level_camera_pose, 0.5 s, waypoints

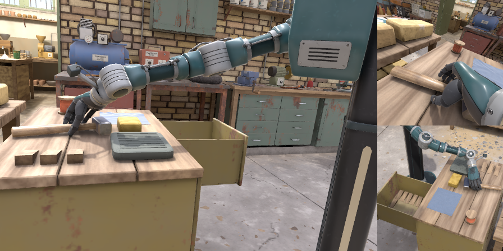R -338 219 787, -44 89 -11, -52 -15 84, 56, tips 15 12 125, 21 83 125, 4 82 125, -13 83 121, -28 85 109. Camera 1026, 2 23 97, 100 -8 0
R415555447456589489448485584056t500500500i500500500m500500500r500500500l500500500

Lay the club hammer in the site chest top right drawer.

R416557447456589489448485584057t499499500i500500501l500499500
